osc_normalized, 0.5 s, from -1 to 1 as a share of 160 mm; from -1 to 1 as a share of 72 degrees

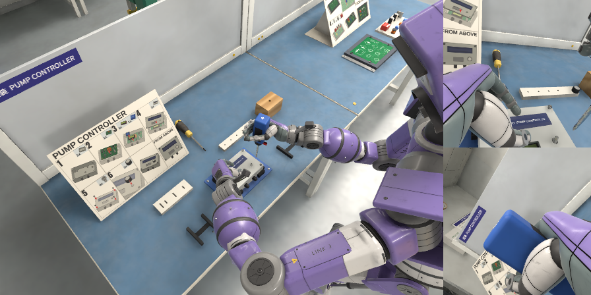R 509 47 242, 43 90 0, 90 -43 3, 5, tips 15 31 122, 21 58 123, 5 45 120, -12 51 120. L 517 103 108, -12 -70 -70, -99 17 0, 13, tips 15 -27 124, 15 -67 125, 6 -43 75, -10 -40 66. Base. Camera 214 596 1006, 35 -48 -80, -82 -57 -2

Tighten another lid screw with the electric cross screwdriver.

[0.407, -0.077, -0.030, -0.001, -0.013, -0.072, 1.00, 0.000, 0.000, 0.000, 0.000, 0.000, 0.000, 0.000, 0.000, 0.000, 0.000, 0.000, 0.000, 0.000, 0.000, 0.000, 0.000, 0.000, 0.000, 0.73, 0.000, 0.000, 0.000, 0.000, 0.000, 0.000, 0.000, 0.000, 0.000, 0.000, 0.000, 0.000, 0.000, 0.000, 0.000]
